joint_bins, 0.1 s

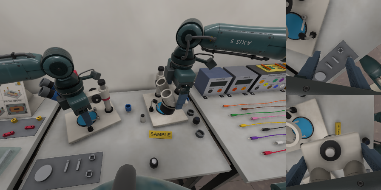R joints 107 43 -97 107 -77 89 -29, 435 -160 1012, 2 3 -100, -100 -4 -2, 104. L joints 102 45 -99 114 98 -86 11, 410 161 961, 0 -1 -100, -84 -54 0, 54. Torso joints 367. Base. Camera 114 -10 1303, 75 -9 -65, -12 -99 0

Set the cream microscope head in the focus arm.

129 126 129 119 126 130 94 218 128 128 128 128 128 128 128 125 129 128 128 128
